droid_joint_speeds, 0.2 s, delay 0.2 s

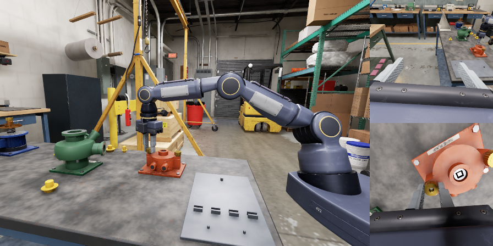R joints 14 58 -26 33 4 83 114, 612 -471 914, -1 0 -100, -62 78 1, 27. L joints 40 -38 -16 124 56 79 75, 274 298 1201, 84 -48 -24, -51 -86 -7, 110. Torso joints 479. Base. Camera 682 234 1145, -30 -94 -17, -95 30 2

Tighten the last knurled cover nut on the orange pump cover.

[-0.02, 0.01, -0.13, 0.00, 0.15, 0.02, 1.10, 0.62, 0.00, 0.00, 0.00, 0.00, 0.00, 0.00, 0.00, 0.00, 0.000, 0.000, 0.000, 0.00]
